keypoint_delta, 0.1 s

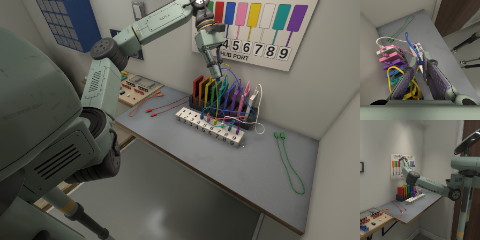R 128 277 566, 26 80 -53, -89 -1 -45, 11. Base. Camera 534, -3 66 75, 100 4 0

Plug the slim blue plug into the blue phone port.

R526489517525494519548494517 B500500500
